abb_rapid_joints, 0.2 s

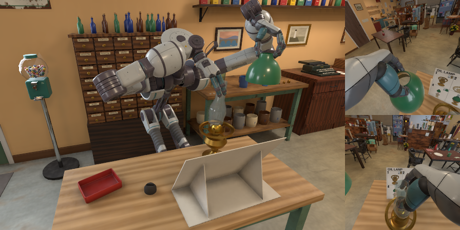R joints 142 47 -70 129 73 -101 117, 636 -78 377, 24 37 -90, 86 -51 2, 38, tips 21 26 153, 29 84 155, 5 84 154. L joints 155 49 -71 109 83 -104 95, 676 168 533, 20 -32 -93, -86 -51 0, 55, tips 21 -20 153, 30 -94 155, 6 -96 155. Torso joints 288. Camera 1325 -767 676, -78 48 -41, 52 85 -1
T_ROB_R: MoveAbsJ [142.1,46.6,-70.2,129.0,73.4,-101.1,116.7], vmax, fine, tool0;
T_ROB_R: g_MoveTo 37.8;
T_ROB_R: Set_thumb [21.1,26.0,153.1];
T_ROB_R: Set_index [29.4,84.4,154.6];
T_ROB_R: Set_middle [5.3,84.0,154.3];
T_ROB_L: MoveAbsJ [155.5,48.5,-71.1,108.8,83.3,-103.9,95.1], vmax, fine, tool0;
T_ROB_L: g_MoveTo 54.9;
T_ROB_L: Set_thumb [21.0,-19.6,153.3];
T_ROB_L: Set_index [29.6,-94.2,154.8];
T_ROB_L: Set_middle [5.7,-95.5,154.9];
Set_torso [287.6];

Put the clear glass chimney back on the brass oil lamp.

T_ROB_R: MoveAbsJ [141.6,46.4,-70.5,129.4,72.7,-101.0,117.1], vmax, fine, tool0;
T_ROB_R: g_MoveTo 23.3;
T_ROB_R: Set_thumb [23.3,52.0,147.1];
T_ROB_R: Set_index [29.1,68.2,150.3];
T_ROB_R: Set_middle [6.3,75.4,151.4];
T_ROB_L: MoveAbsJ [155.6,48.5,-71.0,108.7,83.4,-103.9,95.1], vmax, fine, tool0;
T_ROB_L: g_MoveTo 40.0;
T_ROB_L: Set_thumb [24.3,-44.7,149.1];
T_ROB_L: Set_index [28.8,-76.3,151.6];
T_ROB_L: Set_middle [6.3,-86.9,152.6];
